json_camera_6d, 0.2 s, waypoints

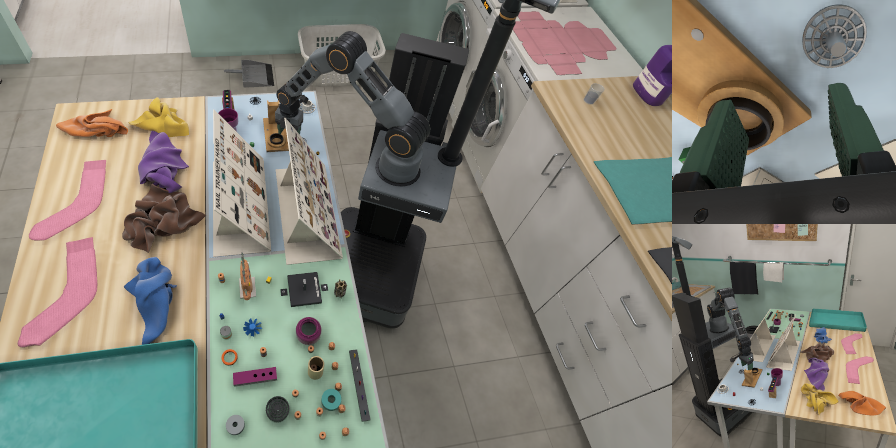R -183 -363 1788, -8 56 83, 93 34 -14, 57. Base. Camera 1347, 7 -56 -83
{"arm": {"position": [-0.183, -0.363, 1.788], "rotation": [0.362, -0.754, 0.548, 0.928, 0.345, -0.138], "gripper": 0.057}, "base": [0.000, 0.000, 0.000]}

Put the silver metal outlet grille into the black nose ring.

{"arm": {"position": [-0.148, -0.361, 1.805], "rotation": [0.374, -0.753, 0.541, 0.924, 0.351, -0.149], "gripper": 0.027}, "base": [0.000, 0.000, 0.000]}
